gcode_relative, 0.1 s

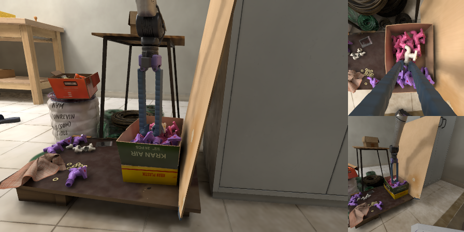R 556 -665 263, -1 0 -100, -84 -54 1, 22. Camera -67 -225 560, 71 -65 -29, -67 -74 4

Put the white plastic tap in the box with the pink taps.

G91 G1 X0.1 Y0.1 Z-2.6 A0.0 B0.0 C0.0 S12.8
